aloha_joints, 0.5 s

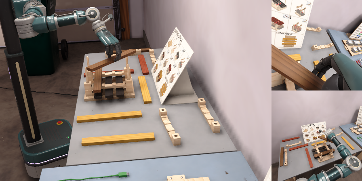R joints 82 113 -77 95 63 -73 55, 295 -701 218, 0 0 -100, 35 -94 0, 32, tips 15 22 124, 24 70 125, 7 70 125, -10 43 56, -22 42 51. Torso joints 664. Base. Camera -263 -2095 796, 39 80 -46, 89 -45 -5
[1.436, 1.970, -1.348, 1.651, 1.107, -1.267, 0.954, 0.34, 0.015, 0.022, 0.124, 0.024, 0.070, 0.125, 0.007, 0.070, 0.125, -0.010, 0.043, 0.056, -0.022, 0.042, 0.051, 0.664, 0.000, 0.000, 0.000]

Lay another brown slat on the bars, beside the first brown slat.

[1.442, 2.005, -1.331, 1.722, 1.140, -1.263, 0.903, 0.18, 0.017, 0.048, 0.116, 0.022, 0.057, 0.122, 0.006, 0.057, 0.120, -0.010, 0.043, 0.056, -0.021, 0.041, 0.052, 0.664, 0.000, 0.000, 0.000]
